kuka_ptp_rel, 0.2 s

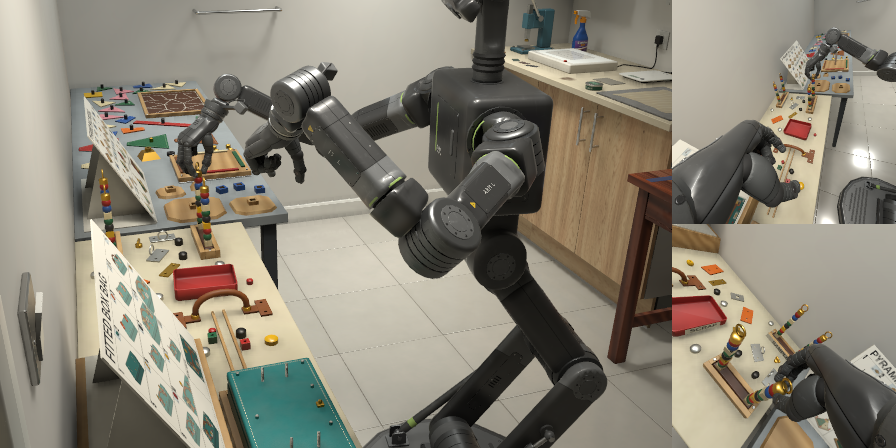R joints 54 32 -10 67 50 -86 -29, 607 -368 184, -1 -1 -100, 89 47 -1, 14, tips 14 33 124, 25 61 126, 6 62 125, -10 41 61, -21 40 55. L joints 74 52 -39 99 103 -91 15, 430 202 375, -27 -28 -92, -76 65 2, 29, tips 15 -16 124, 15 -78 125, 6 -44 74, -10 -41 66, -22 -39 59. Torso joints 345. Base. Camera 525 1438 826, -14 -90 -41, -99 15 1

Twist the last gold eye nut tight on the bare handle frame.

R: PTP_REL {A1 -3.32, A2 -1.56, A3 -1.31, A4 8.63, A5 -15.54, A6 -0.36, A7 26.17}
R: GRIP(0.3)
R: SET_index({index_x -0.4, index_y -1.2, index_z 0.6})
R: SET_ring({ring_x 0.1, ring_y 0.0, ring_z -2.6})
R: SET_little({little_x -0.5, little_y -0.1, little_z -1.6})
L: PTP_REL {A1 0.02, A2 -0.07, A3 -0.05, A4 -0.13, A5 -0.04, A6 -0.01, A7 -0.06}
L: GRIP(29.5)
